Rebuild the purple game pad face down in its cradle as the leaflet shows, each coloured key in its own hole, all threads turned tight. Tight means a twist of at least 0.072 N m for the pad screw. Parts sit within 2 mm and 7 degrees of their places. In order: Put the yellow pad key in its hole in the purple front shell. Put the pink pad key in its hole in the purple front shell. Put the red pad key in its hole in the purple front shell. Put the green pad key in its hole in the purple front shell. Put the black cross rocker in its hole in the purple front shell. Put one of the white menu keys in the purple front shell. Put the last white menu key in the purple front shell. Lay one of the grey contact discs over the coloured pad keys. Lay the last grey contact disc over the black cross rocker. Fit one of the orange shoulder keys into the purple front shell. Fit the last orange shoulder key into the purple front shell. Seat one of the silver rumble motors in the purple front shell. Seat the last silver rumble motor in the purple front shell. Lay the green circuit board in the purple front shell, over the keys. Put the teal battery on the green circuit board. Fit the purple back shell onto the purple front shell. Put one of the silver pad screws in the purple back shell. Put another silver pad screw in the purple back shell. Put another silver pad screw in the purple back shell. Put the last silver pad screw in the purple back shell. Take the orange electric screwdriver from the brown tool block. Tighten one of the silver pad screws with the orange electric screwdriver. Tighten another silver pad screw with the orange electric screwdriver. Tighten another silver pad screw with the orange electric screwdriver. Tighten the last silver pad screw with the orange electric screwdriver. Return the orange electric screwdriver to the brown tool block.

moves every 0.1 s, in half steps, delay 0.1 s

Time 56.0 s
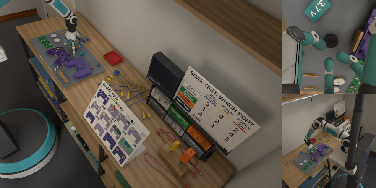C551 R413782577500600500400500503028t500478633i609465632m513518632r487518632l389464631e370642526

R500494496500444500500t500499500m501501500r499501500
R500494498500456500500t500496500m502503500r498504500
R500496498502468500500t500497500m502503500r498503500
R500496498502482500500
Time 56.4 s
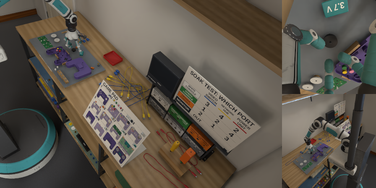C551 R413781577500600500409500458036t500474633i609465632m515521632r485521632l389464631e369641525

R500498496t500498500
hold
hold
R496498496500492500500
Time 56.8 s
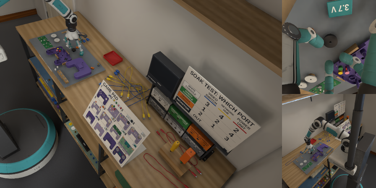C551 R413781577500600500411500453041t500472633i609465632m517523633r483523632l389464631e369641525

R496498494500484500500
R496498494500482500500
R496498496500484500500
hold
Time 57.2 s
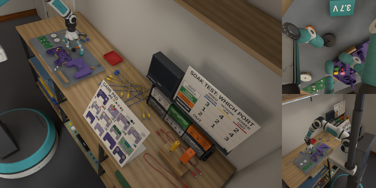C551 R412781576500600500418500443041t500471633i609465632m517523633r483523632l389464631e369640525

hold
hold
R500510496
R500524496
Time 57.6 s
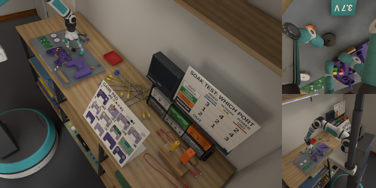C551 R412782576500600500418500442041t500471633i609465632m517523633r483523632l389464631e369641525

R500534498
R500538498
R500530498
R500516496
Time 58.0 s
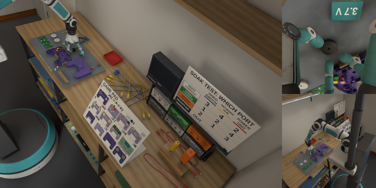C551 R412790576500600500418500442041t500471633i609465632m517523633r483523632l389464631e371647527

R498506496
hold
hold
Rt500502500m499499500r501499500
Rt500506500m497496500r503496500
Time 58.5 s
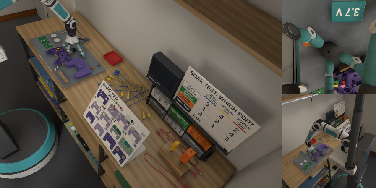C551 R412791576500600500418500442041t500471633i609465632m517523633r483523632l389464631e371648527

hold
Rt500505500m497496500r503496500
Rt500504500m497496500r503496500
Rt500504500m497496500r503496500
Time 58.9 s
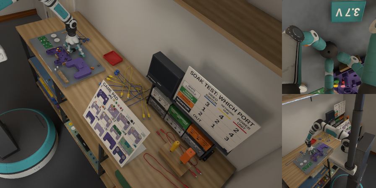C551 R412791576500600500418500442030t500478633i609465632m514519633r486519633l389464631e371648527

Rt500499500m499498500r501498500
R500500498500498500500t500501498i502499498m499498498r501498498l499500499
Ri500499500l502501501
Ri499500501l503501502
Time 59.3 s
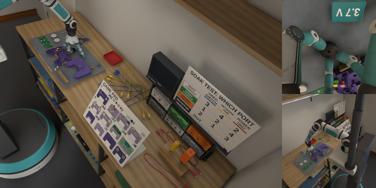C551 R412791576500600500419500442028t500478633i609465633m513518633r487518633l390464632e371648527

Ri499500501m499499499r501499499l502501502
Rt500502499
Ri498501501l499500499
R500496498
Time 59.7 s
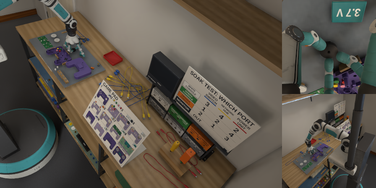C551 R412791576500600500419500442028t500478632i607465634m513518632r487518632l393465635e371648527

R500490498
R500482496i496501503l502501501
R500472496l503501502
R500470496i496501503l504501503
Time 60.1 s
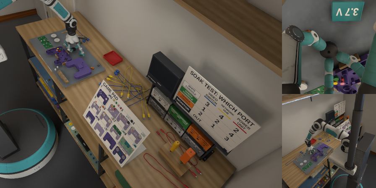C551 R412787576500600500419500442028t500478632i604466637m513518632r487518632l396466636e370645527

R500472498
R498480498
R498490498
R500496498
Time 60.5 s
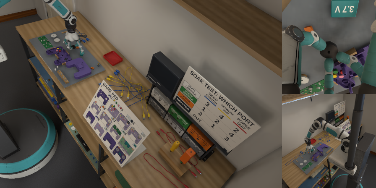C551 R412783576500600500419500442028t500478632i602467638m513518632r487518632l398467638e369642526

hold
hold
R498484496500510500500
R498470490500522500500
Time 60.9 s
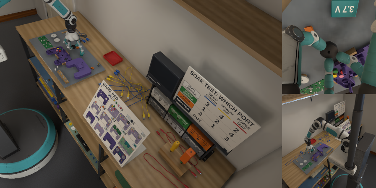C551 R412782576500600500417500444028t500478632i602467638m513518632r487518632l398467638e369641525

R493458476502532500500
R489454460502544500500
R482464439500554500500
R476482423498560500500
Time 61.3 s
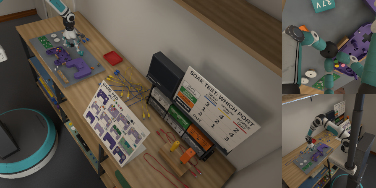C551 R409774567500600501403501474028t500478632i602467638m513518632r487518632l398467638e367630520

R474500417500562502500
R476514419500560502500
R480526435498550500500
R485530454498540500500
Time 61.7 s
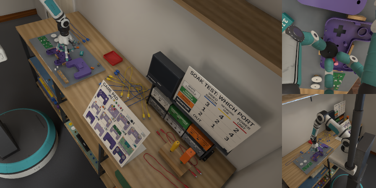C551 R404777551500600500402500518028t500478632i602467638m513518632r487518632l398467638e368625515

R491528472500530500500
R494524484500520500500
R496518490500510500500
R500510496
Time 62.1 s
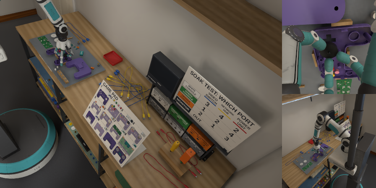C551 R403782547500600500406500535028t500478632i602467638m513518632r487518632l398467638e370628515

R500504498
R500502498
hold
hold
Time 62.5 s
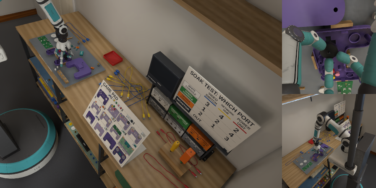C551 R403783547500600500406500535028t500478632i602467638m513518632r487518632l398467638e371629516

hold
R500508498
R500518496
R500520496
R500514498
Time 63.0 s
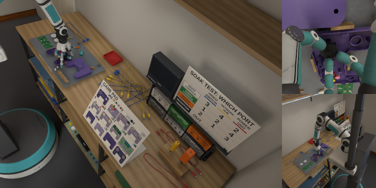C551 R403787547500600500406500535028t500478632i602467638m513518632r487518632l398467638e372631517

R500508500
R500502502
R498500500
hold
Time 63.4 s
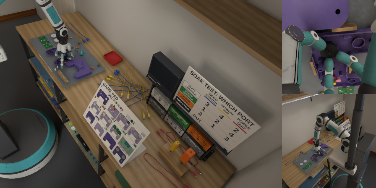C551 R403788547500600500406500535028t500478632i602467638m513518632r487518632l398467638e372633517

R498498496
R498498496
R500500496
R502500498
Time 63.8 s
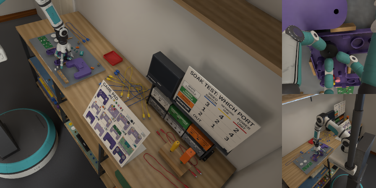C551 R402788547500600500406500535028t500478632i602467638m513518632r487518632l398467638e372633517

hold
R500500498m500499499
Rt500501500m500499500r500499500
Rt500499500m500501500r500501500
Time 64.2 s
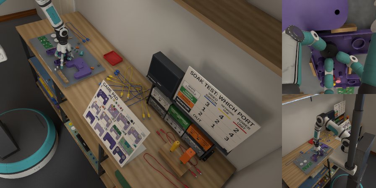C551 R403789547500600500406500535028t500478633i602467638m513518632r487518632l398467638e372633517

Rm500501500r499501500
Rt500498500m501501500
Rt500497500i505499497m502503500r498503500l496499497
Rt500497500i508498494l493498494
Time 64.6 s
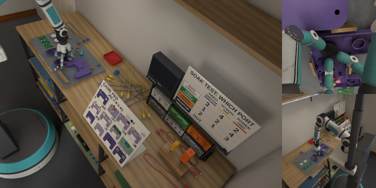C551 R403789547500600500406500535031t500476633i602467638m514518632r486519633l398467638e372633517

Ri508497493l491497493
Rl493498494
Ri502499498
Rl499499498
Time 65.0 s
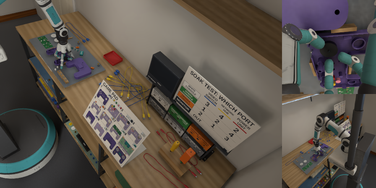C551 R403789547500600500406500535036t500474633i607465634m515521632r485521633l390464632e372633517

Rl498499498
Rl498499498
R500496498
R500486498l496499496
R498476496500504500500t500502500i506498494m499499500r501499500
R494468486500516500500t500505500m497496500r503496500
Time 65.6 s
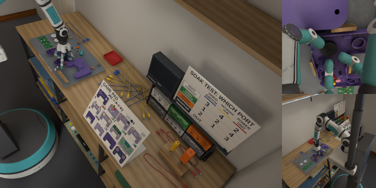C551 R403787547500600500406500535036t500474633i607465635m515521633r485521633l391465633e372631517

R491468474500532500500
R485476462500550500500t500505500m497496500r503496500
R481486453500564500500t500504500m497496500r503496500
R479494449500570500500t500502500m499498500r501498500
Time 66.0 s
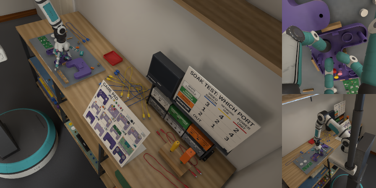C551 R401781542500600500417500556027t500479633i608465633m513517633r487517633l391465633e370626513

R479496449500570500500t500501499i503499497m499498499r501498499l498499498
R481498447500570500500t500501500i505499496m499499500r501499500l496499496
R481498447500570500500t500501499m499499499r501499499l496499497
R479498449500568500500t500502499i502499498m499499499r501499499l498500499
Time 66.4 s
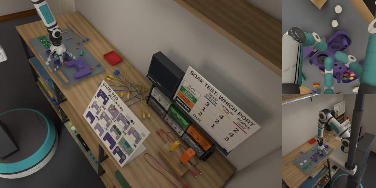C551 R396781530501600500465500594021t500482632i609465633m511515632r489515632l391465633e371621508

R479498451500564500500t500501500i503499497m499499500r501499500l497499497
R483500458500556500500i502499498r501499500
R487500466500546500500t500501500i500500499m499499500r501499500l501500501
R491498476500534502500t500500501i503499497m500500501r500500501l498499498
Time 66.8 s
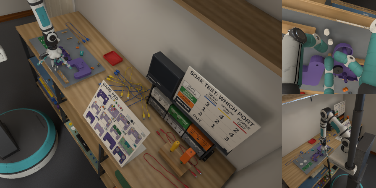C551 R392781521501600500507500600018t500483632i610464632m510514632r490514632l390464631e371619505

R493498482500522502500l497499497
R496498490500510500500i503499498l497499497
Ri504499496
R500498498500500500500i502499498
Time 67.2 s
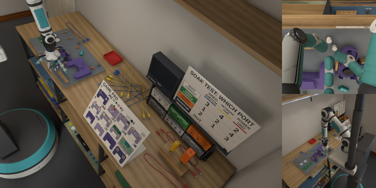C551 R390781517500600500525500597019t500483633i611464631m510514633r490514633l389464631e372619503

hold
R500502498
R500512500
R498524500
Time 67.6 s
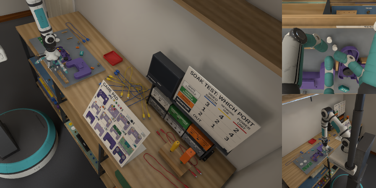C551 R391781517500600500525500597019t500483633i613463629m510514633r490514633l389464631e372619504

R498534498
R500538498
R500530498
R498518498
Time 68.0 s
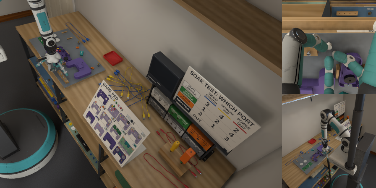C551 R391789517500600500525500597019t500483633i613463629m510514633r490514633l389464631e377627507

hold
R500500498
hold
Rt500504500m498497500r502497500
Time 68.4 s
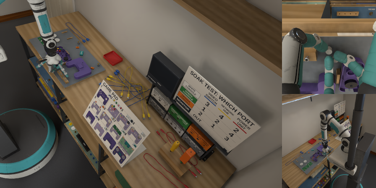C551 R390791517500600500525500597019t500483633i613463629m510514633r490514633l389464631e377628507

Rt500505500m497495500r503495500
Rt500505500
Rt500505499m497495499r503495499
Rt500505499m496495499r504495499
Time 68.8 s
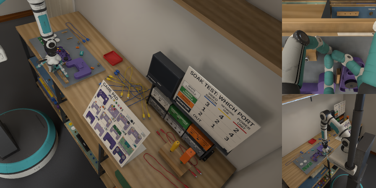C551 R391791517500600500525500597008t500488633i613463629m507509633r493509633l389464631e377628507

Rt500503500
Rt500502498m498499498r502499498l499500499
Ri497501502m498499497r502499497l501500501
Ri496502504l502501502
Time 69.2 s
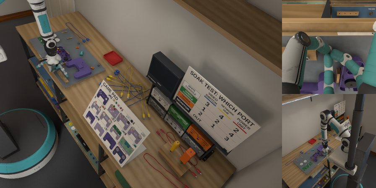C551 R391791517500600500525500597006t500489633i612463630m507508633r493508633l390464632e377627507

Ri495502504l502501502
Ri494502505l502501502
Ri496501503
Ri496501503l502500501
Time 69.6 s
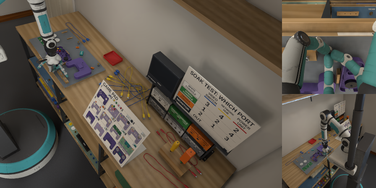C551 R391791517500600500525500597006t500489633i606466635m507509633r493509633l392465634e377628507

R500492498
R500478498i497501502
R500460508500492500500l503501502
R501442522502480502500l505502503
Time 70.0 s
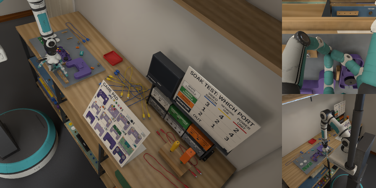C551 R391786518500600500522500597006t500489633i602467638m507509633r493509633l394465635e375623506

R505442548502468502500
R508456578502460504500
R511476596502458504500
R513494600502458504500
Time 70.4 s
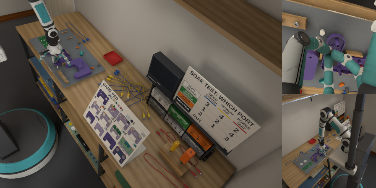C551 R392777531498600501498499600007t500489633i602467638m507509633r493509633l399467638e368618507

R511508592502460504500
R508516578502466504500
R506518558502474502500
R505518536502482502500
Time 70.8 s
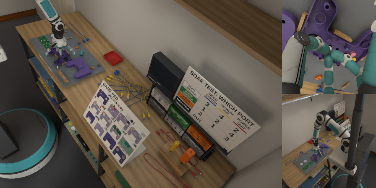C551 R394780552495600500468498595007t500489633i602467638m507509633r493509633l399467638e366626518

R503516518502488502500
R502512504
R500508498
hold
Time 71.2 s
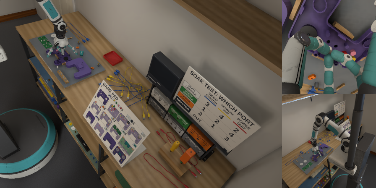C551 R395783555494600500463497593007t500489633i602467638m507509633r493509633l399467638e367629520

R500500498
hold
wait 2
R500506498
R500514498
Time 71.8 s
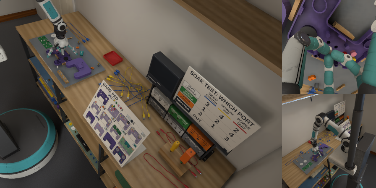C551 R395783555494600501463497593007t500489633i602467638m507509633r493509633l399467638e368631520

R500518498
R498518496
R498514496
R500508498m499499499r501499499
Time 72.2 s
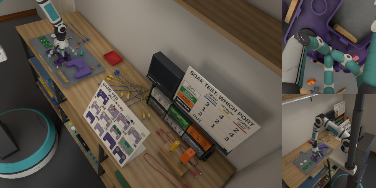C551 R395788555494600500463497593007t500489633i602467638m507509633r493509633l399467638e369634521

Rt500501500r501500500
Rt500499500m500501500r500501500
hold
Rt500498500m501501500r499501500
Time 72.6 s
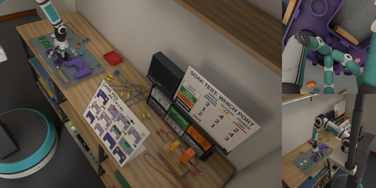C551 R395789555494600500464497593007t500489633i602467638m507509633r493509633l399467638e369634521

Rt500497500i505498496m502503500r498503500l494498496
Ri508498494l493498495
Ri509497493m501502500r499502500l493498495
Rl494498495
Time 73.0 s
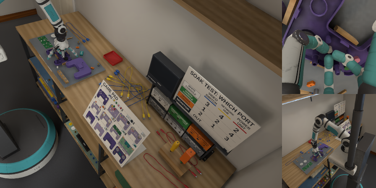C551 R395789555494600500464497593013t500486633i607465634m509511633r491511633l394466634e369634521

Ri504499497l495498496
hold
Rl498499498
hold
Rt500498500m500501500r500501500l499500499
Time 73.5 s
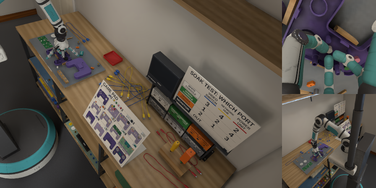C551 R395789555494600500464497593014t500485633i612464630m509512633r491512633l388464630e369634521

R500486496502502500500
R500472494502508500500t500499500i501499498
R498468484500528498500
R497472472498552498500i502499498
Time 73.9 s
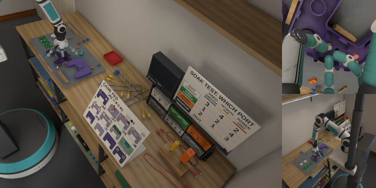C551 R395784554495600502473497596016t500484633i610464632m509513633r491513633l387464629e368630519

R497480460498568498500i504499496
R497486450498576498500i504499496
R497490448498578498500
R495494448498578498500
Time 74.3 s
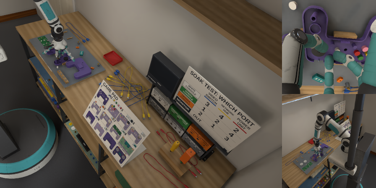C551 R394781544497600502529498596016t500484633i611464631m509513633r491513633l387464629e368624514

R495498450498578498500i502499498
R495498448498578498500
R497498448498578500500i503499497
R495500450498576500500
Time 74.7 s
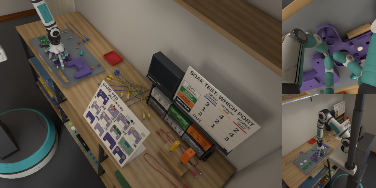C551 R393781534500600502574499568016t500484633i611464631m509513633r491513633l387464629e369622511

R495500454496568500500
R497498462498556500500
R499498472498542500500
R499498480498528500500
